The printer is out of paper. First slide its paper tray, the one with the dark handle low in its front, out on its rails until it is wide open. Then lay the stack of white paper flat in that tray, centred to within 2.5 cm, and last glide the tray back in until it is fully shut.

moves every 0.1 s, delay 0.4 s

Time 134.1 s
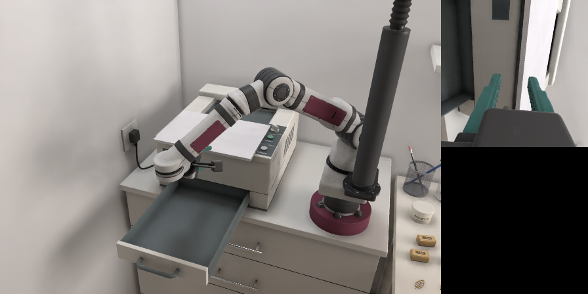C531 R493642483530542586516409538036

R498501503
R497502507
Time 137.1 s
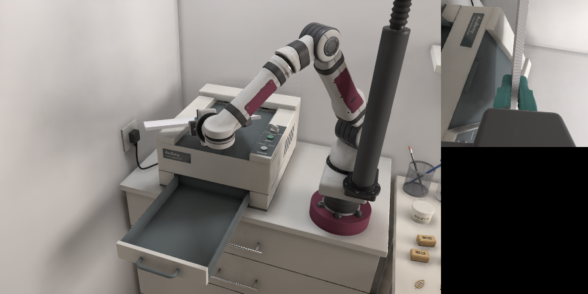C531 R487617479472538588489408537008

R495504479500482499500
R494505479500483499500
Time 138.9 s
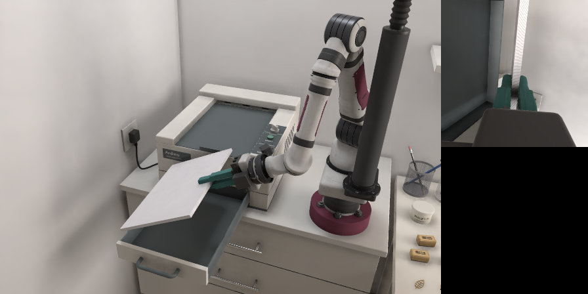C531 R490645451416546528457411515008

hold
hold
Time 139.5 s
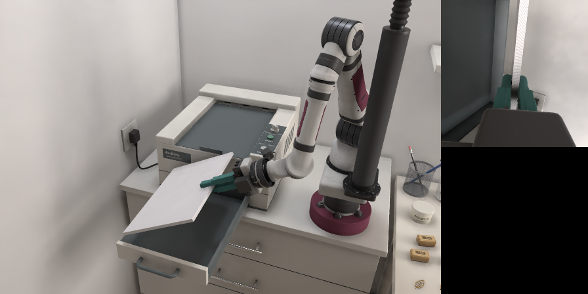C531 R491647451416546528456411515008

R500523505
R500523503
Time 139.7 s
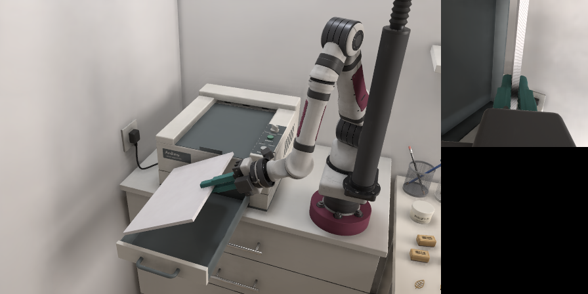C531 R491648452416546529456411515008

R500523501500501500500
R499521501
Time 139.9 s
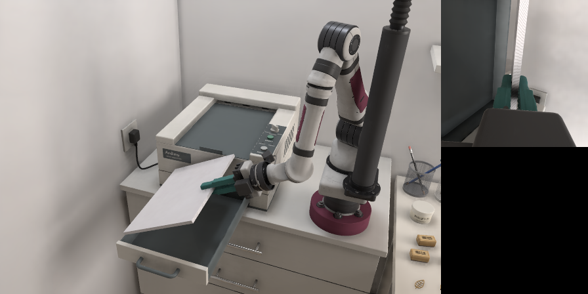C531 R491650453416545530458411515008

R500516500
R500511500500500499540
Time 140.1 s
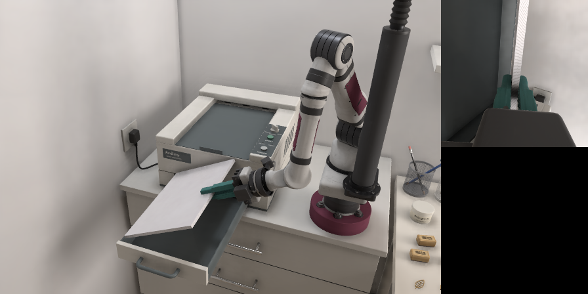C531 R491656454416545531458411515008

R500507500499500496540
R501506500498500492540
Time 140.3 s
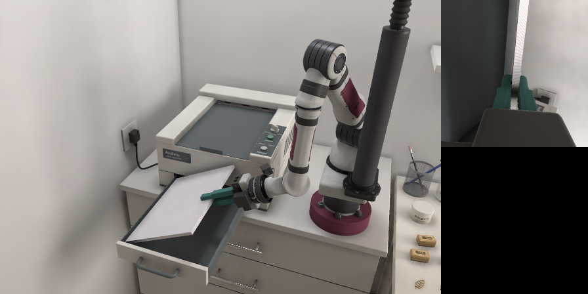C531 R491661454416545532458411516008

R502507499495500487500
R503509499494500484500
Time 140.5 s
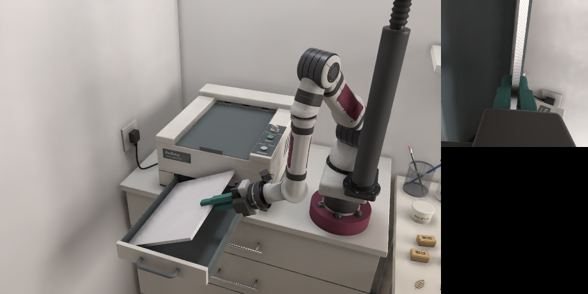C531 R491665454417546532457411516008

R505509499494500482500
R505510499494500481500
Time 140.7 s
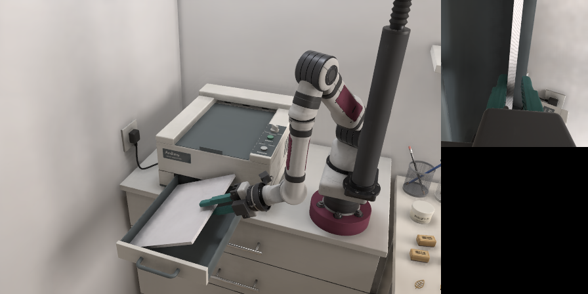C531 R491666454418548531455412517025

R506511498494501481500
R507511497495502481500
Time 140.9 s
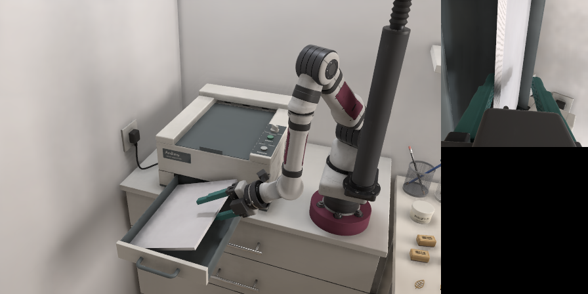C531 R491668454423556530448417520051

R507511497495502481500
R505512498495501481500
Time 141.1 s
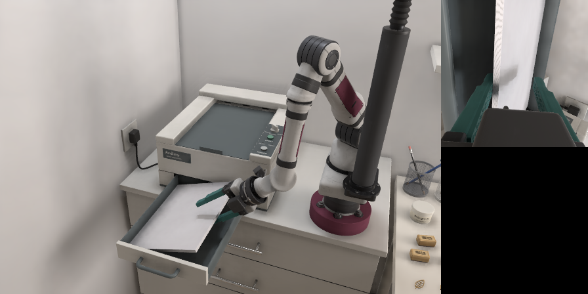C531 R492670454430566527438425524051

R504512498496501483500
R503512498496501484500
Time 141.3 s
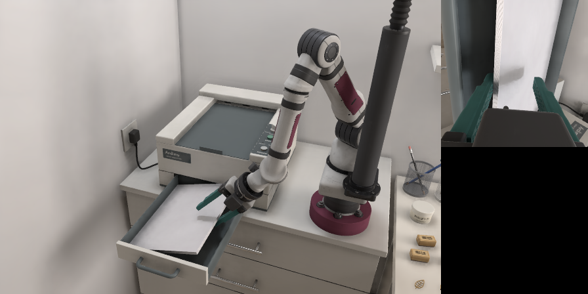C531 R493673454441577525428436527051

R502510499496501487500
R502507499497500489500
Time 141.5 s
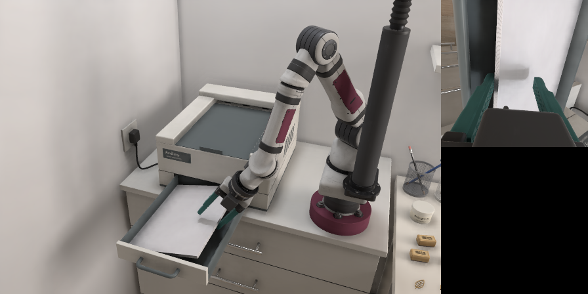C531 R495675453452585523421447530051

R502501499498500492500
R503493499498500495500
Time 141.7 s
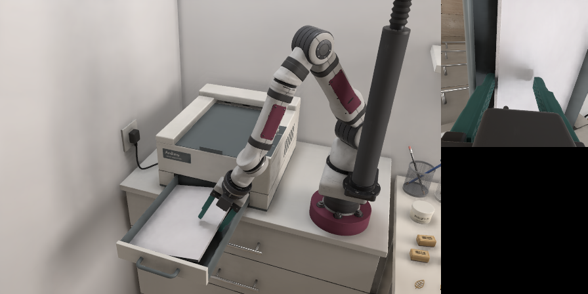C531 R495678453464591520415459532051

R504481499499500499500
R503473498500500503500
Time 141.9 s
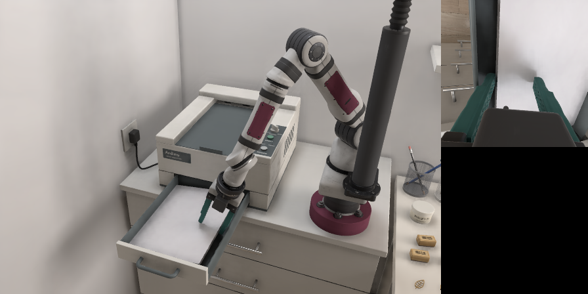C531 R496680452474595517411469534051

R499473494500502505500
R494478489499505507460
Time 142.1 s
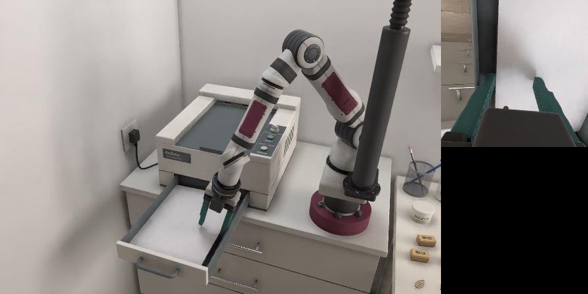C531 R496681452480597516410475535051

R488487482496509509460
R483495476493511511460
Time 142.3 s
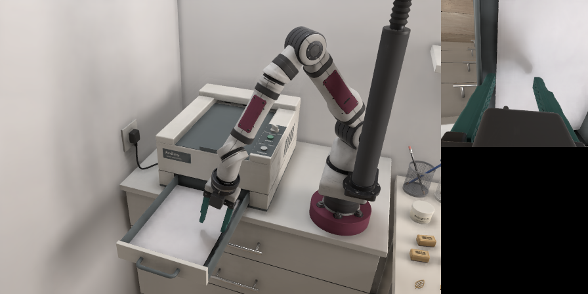C531 R497677452481597515409477535051

R480500473492512512460
R479501473492513512472
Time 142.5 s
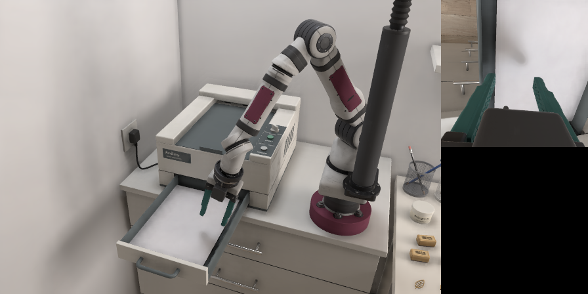C531 R497671451477596515411473536051

R479500473492513513500
R479500472492513513500
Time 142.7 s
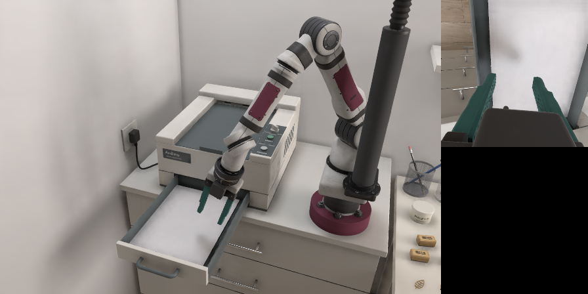C531 R494668447472595514415468542042

R479500472491513513500
R479500473491512513500
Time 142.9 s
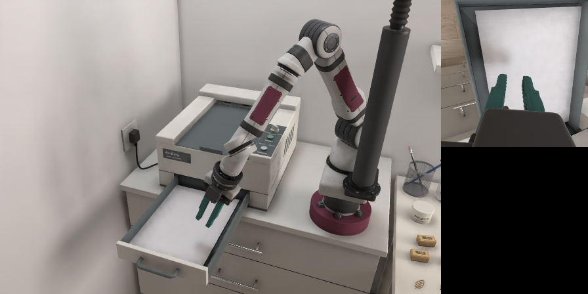C531 R490668442465593512422464551013

R479500473491512513500
R479500473492513513500
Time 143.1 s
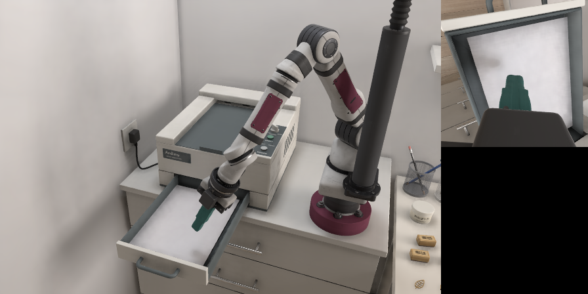C531 R486668436458590511431460560000

R479499473492513513500
R479499473491512513500
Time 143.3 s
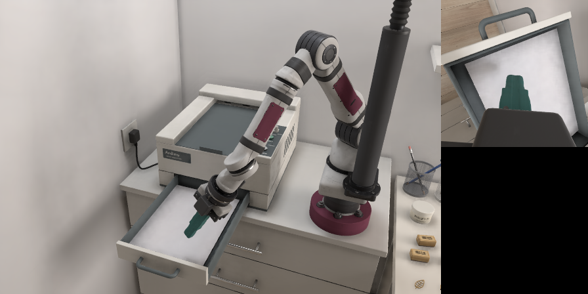C531 R481668430451586510441458569000

R480500474491512513500
R481503476492512512500
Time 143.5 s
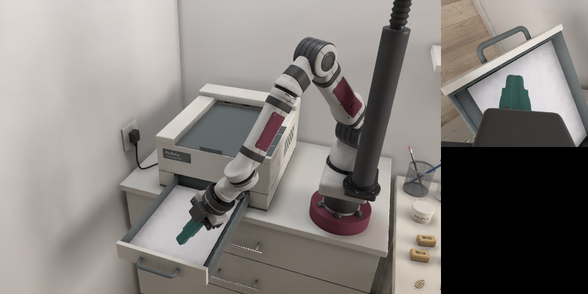C531 R477668425444582510452457576000

R484511482491512510500
R488520488490511508500
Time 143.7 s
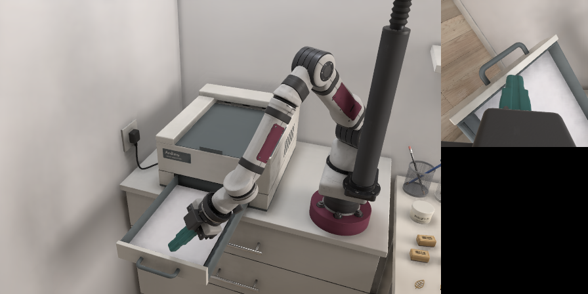C531 R472668419438577512463458583000

R491528494490510505500
R494532498490508503500
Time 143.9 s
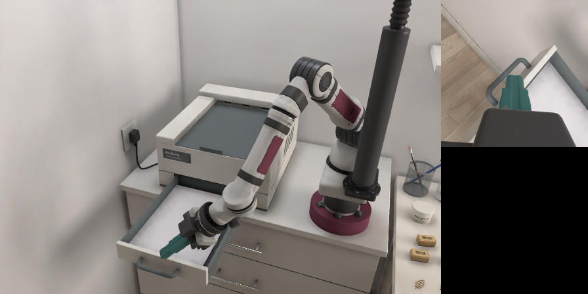C531 R468668413432572513475460588000

R496526501492506502500
R498518501495504501500
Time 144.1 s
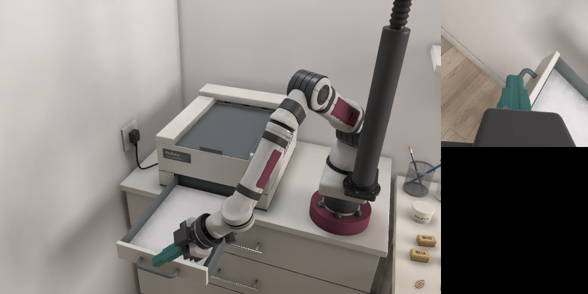C531 R464670409428568515486464592000

R499509500
hold
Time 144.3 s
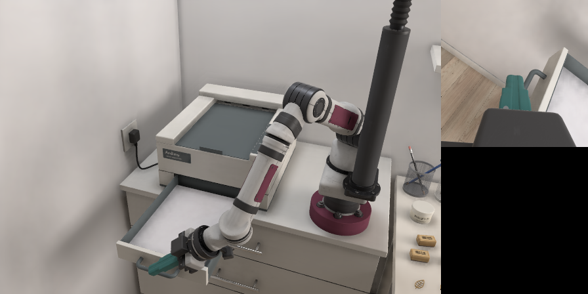C531 R462675408427566516495471595000

hold
hold
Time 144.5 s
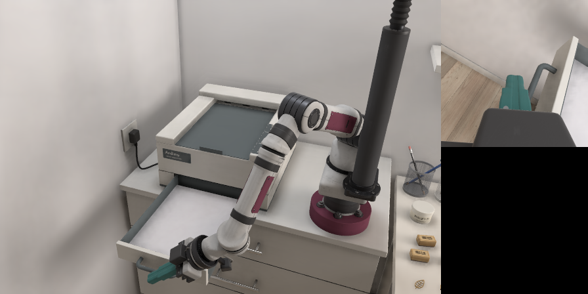C531 R462681408427566516500477597000

R500500502499500500500
R501500505499501501500
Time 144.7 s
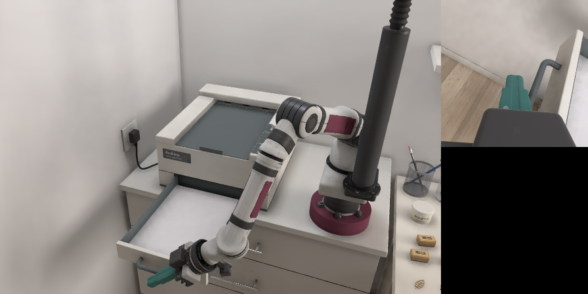C531 R461683408427566516502478598000

R504500511499502501500
R507500518498503500500
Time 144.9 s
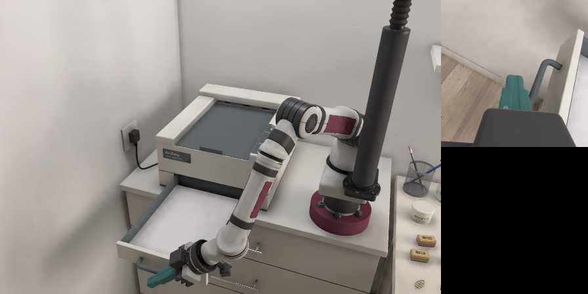C531 R461683408427566516502478598000

R510500527498505500500
R513501536499506500500
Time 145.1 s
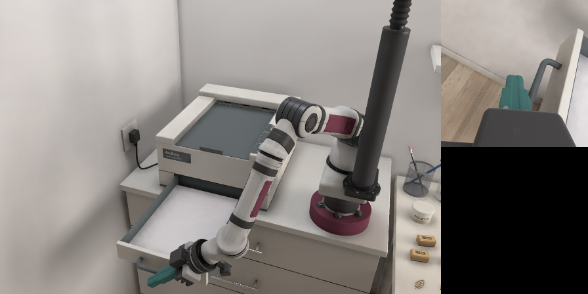C531 R461683408427566515502479598000

R515502543500506500500
R517502547501507500500
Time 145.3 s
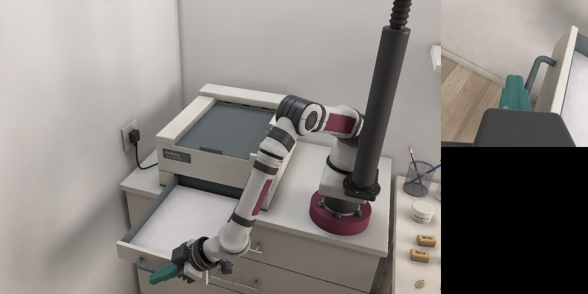C531 R462683411426566516503480598000

R518502549502507499500
R518502549502507499500
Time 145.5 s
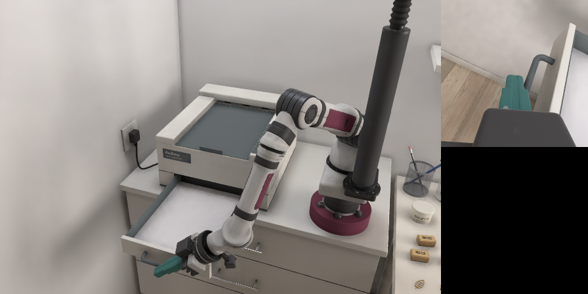C531 R465683417427566518507482598000

R518502549502507500500
R518502549502507500500
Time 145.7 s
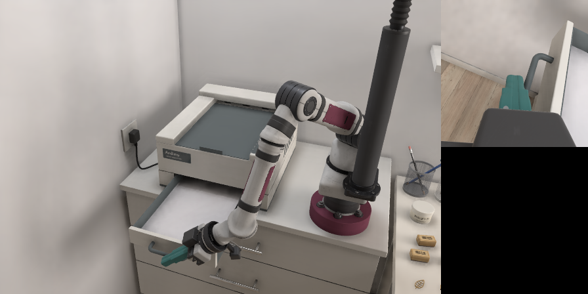C531 R468683427427566520511482598000

R518502549501507499500
R518502549501507499500
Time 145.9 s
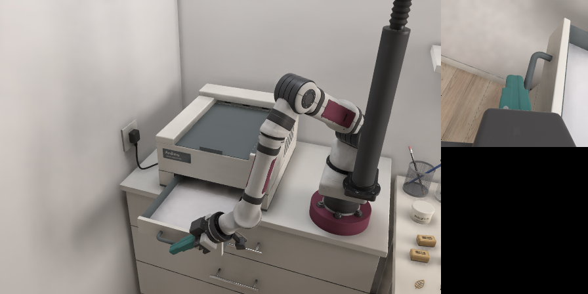C531 R472684437429566524515481597000

R518502549502507500500
R518502547502507500500
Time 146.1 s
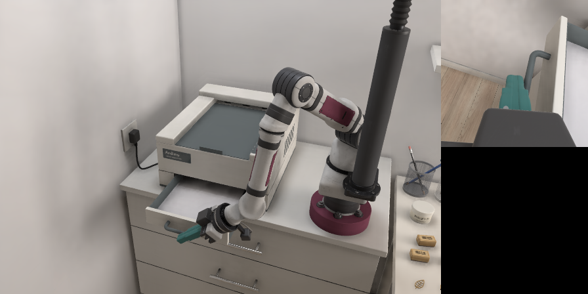C531 R476684447430565528520480596000

R516501543502507500500
R514501539502506499500
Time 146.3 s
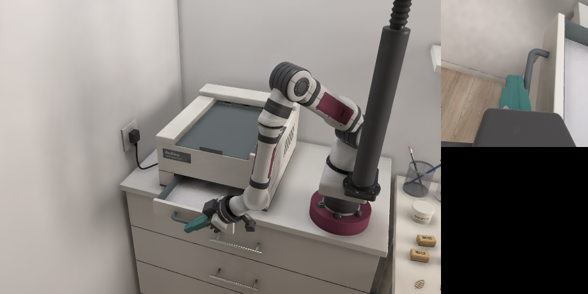C531 R480684457431566531524480595000

R512501531
R509501523501503500500
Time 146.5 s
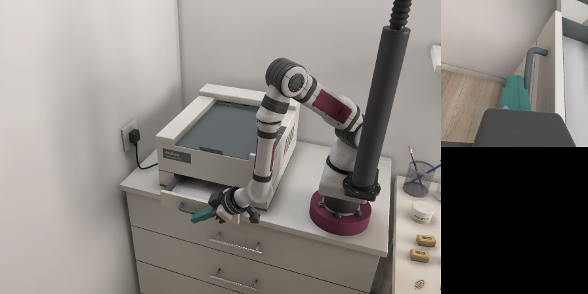C531 R484685467433565535528479594000

R506501515502502500500
R503500509
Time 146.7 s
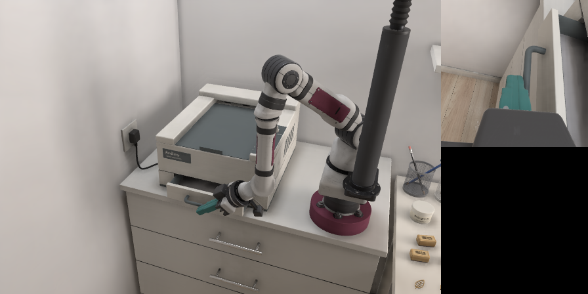C531 R487685476434565538532478592000

R502500505
R501500503
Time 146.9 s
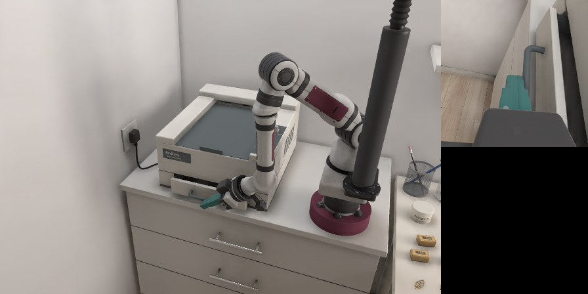C531 R489685482435565540533478592000

hold
hold
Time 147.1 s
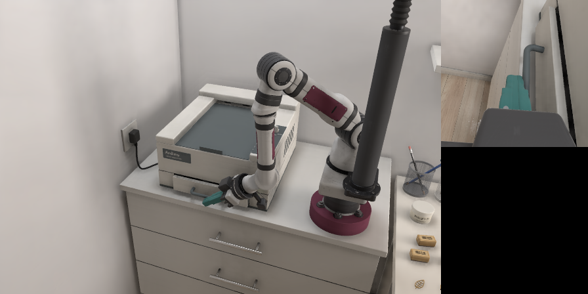C531 R491685485436565541535476591000

R500498496
R500495491
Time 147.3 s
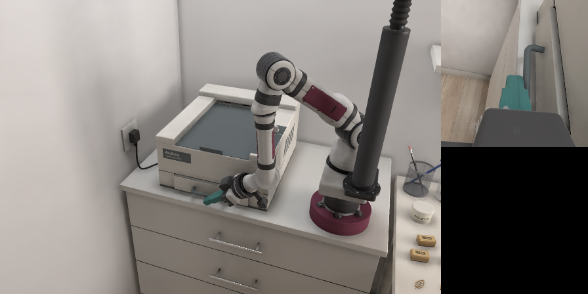C531 R491685486436565542535476591000

R499491483
R500487475500500499540
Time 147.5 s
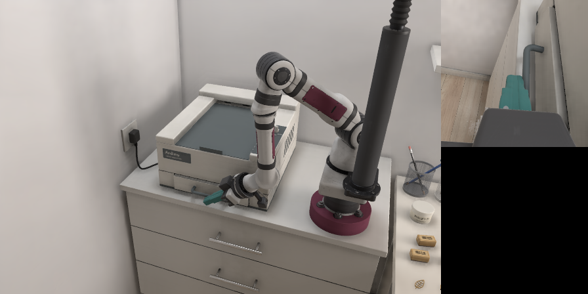C531 R491685486436565542535476591000

R503480470500500499540
R506475468500500500540
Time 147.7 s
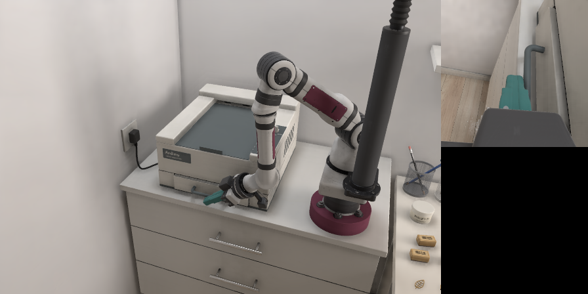C531 R491684485436565542535476591000

R508472469500500500540
R509472472500500500540
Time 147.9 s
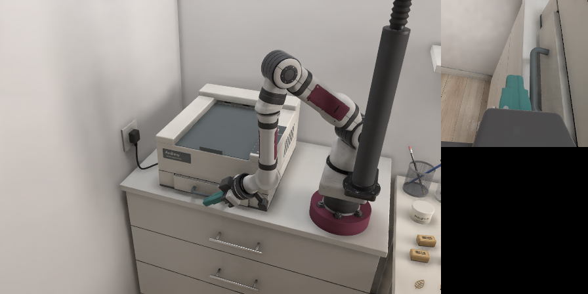C531 R491682480436565542535476591000

R507478480500500500532
R505486487
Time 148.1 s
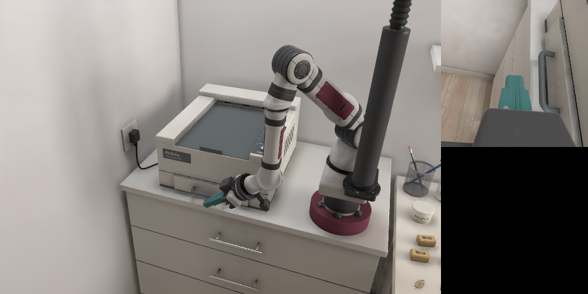C531 R492677474437565542535476590006

R502494494
hold
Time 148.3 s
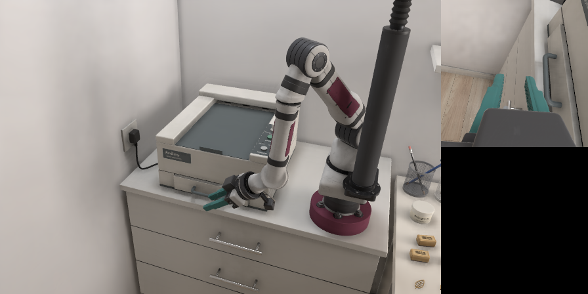C531 R494671467436565542535476590035

hold
hold
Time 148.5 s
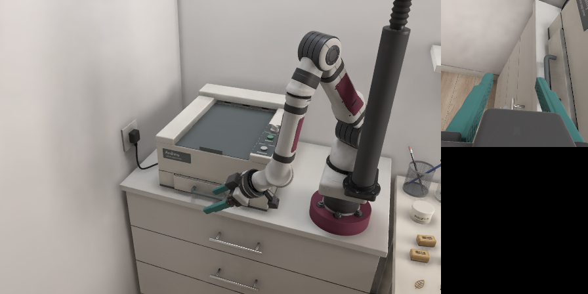C531 R495667463436565542535476590060

hold
hold
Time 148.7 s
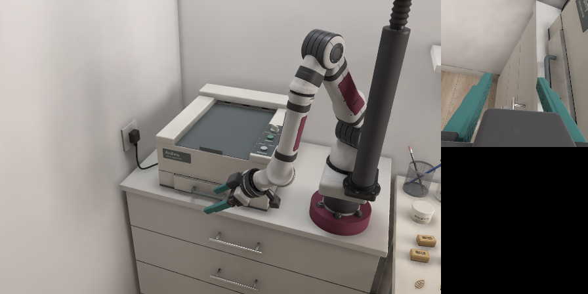C531 R495666462436565542535476590060

hold
hold
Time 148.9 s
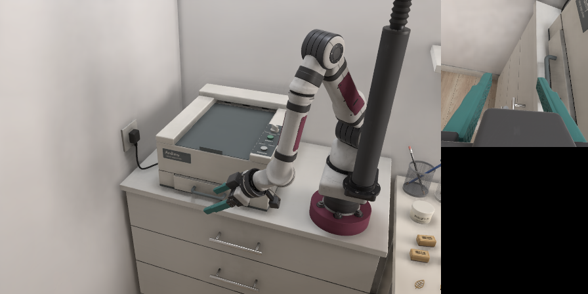C531 R495666463436565542535476590060

hold
hold
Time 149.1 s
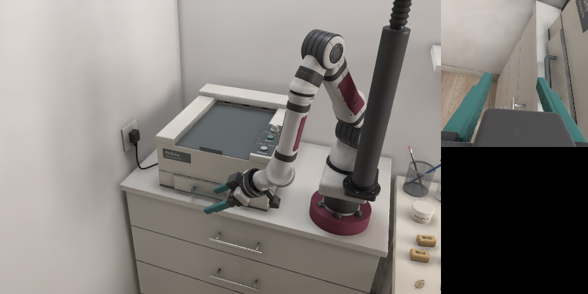C531 R495666463436565542535476590060

hold
hold
